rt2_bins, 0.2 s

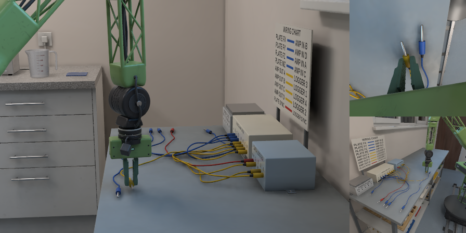R 594 -37 12, -1 0 -100, -89 45 1, 12. Base. Camera -197 -1272 538, 59 77 -22, 79 -61 -1

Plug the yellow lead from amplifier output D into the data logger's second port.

0 134 125 162 128 127 157 254 128 128 128
